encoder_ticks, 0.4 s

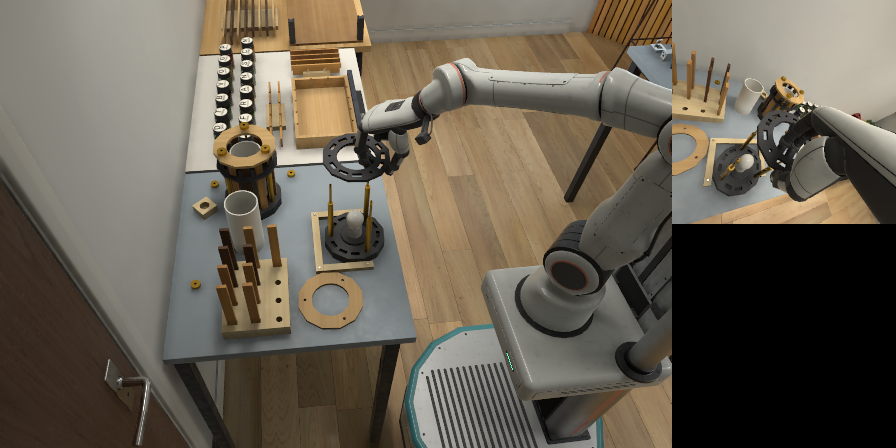R joints 49 -14 126 4 38 -32, 410 -323 1095, -1 -1 -100, 81 -58 0, 27, tips 22 44 176, 33 92 178, 9 92 178, -14 61 80, -31 59 72. Torso joints 528. Base. Camera 618 544 1950, -8 -63 -77, -99 12 0
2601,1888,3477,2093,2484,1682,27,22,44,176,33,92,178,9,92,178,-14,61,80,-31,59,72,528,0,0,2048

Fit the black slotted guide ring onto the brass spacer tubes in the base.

2542,1844,3540,2050,2455,1779,12,26,79,163,31,73,172,8,75,171,-14,61,79,-30,59,72,528,0,0,2048
